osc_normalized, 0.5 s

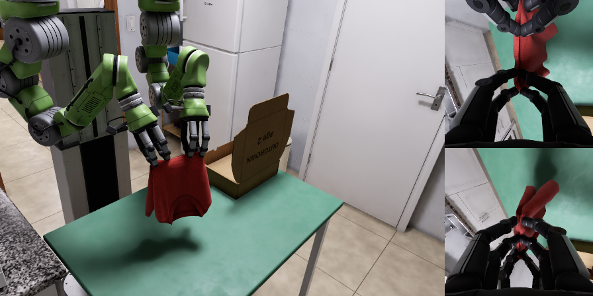R 413 -65 286, 52 14 -84, -84 29 -47, 3, tips 19 -8 147, 18 12 146, -18 6 148, -18 -4 147. L 446 32 286, 39 -29 -87, -84 29 -47, 0, tips 18 7 147, 18 -9 148, -18 -6 147, -18 10 146. Base. Camera 1029 -533 747, -57 67 -48, 73 68 7

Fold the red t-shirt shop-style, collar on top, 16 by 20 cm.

[0.012, 0.032, 0.034, -0.056, -0.019, 0.219, 1.00, 0.000, 0.000, 0.000, 0.000, 0.000, 0.000, 0.000, 0.000, 0.000, 0.000, 0.000, 0.000, -0.086, 0.059, 0.034, -0.046, -0.029, 0.213, 1.00, 0.000, 0.000, 0.000, 0.000, 0.000, 0.000, 0.000, 0.000, 0.000, 0.000, 0.000, 0.000, 0.000, 0.000, 0.000]
